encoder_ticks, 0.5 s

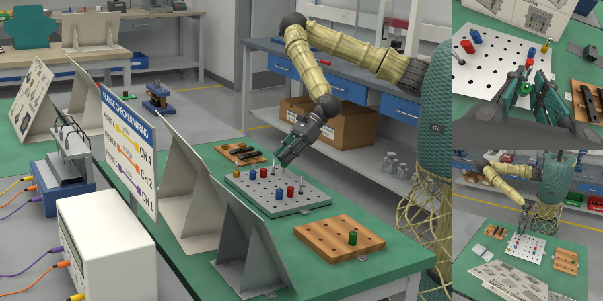R joints 121 47 50 130 41 64 103, 729 -181 85, 75 -3 -66, -6 -100 -2, 20. Torso joints 569. Camera 1745 1141 753, -48 -80 -37, -86 51 1
3420,2585,2619,3530,2518,2782,3224,20,569

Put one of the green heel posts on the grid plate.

3410,2584,2616,3528,2504,2781,3231,0,569
